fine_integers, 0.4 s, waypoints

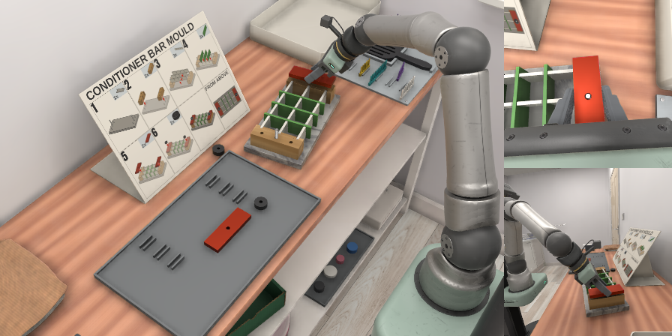R 608 -290 91, 60 12 -79, 20 -98 0, 39. Camera -25 836 1062, 41 -55 -72, -80 -60 0
60787,-29003,9122,-28988,-2983,-9907,3912

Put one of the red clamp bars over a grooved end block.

60801,-28998,8068,-28981,-2979,-9912,2912
